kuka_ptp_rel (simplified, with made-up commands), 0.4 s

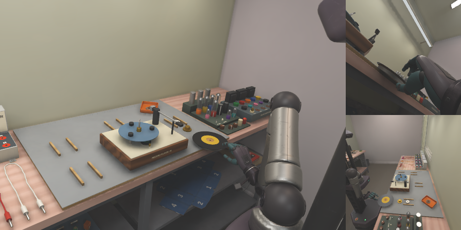R joints 55 57 -3 127 -48 -113 -9, 433 -260 31, 92 -23 -30, 32 5 94, 25, tips 15 19 124, 15 75 126, 6 43 74, -10 40 66, -21 39 60. Torso joints 593. Base. Camera -115 644 637, 65 -64 -41, -66 -74 11

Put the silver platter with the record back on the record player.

PTP_REL {A1 4.23, A2 0.77, A3 9.41, A4 -4.86, A5 0.07, A6 7.92, A7 -2.58}
GRIP(24.2)
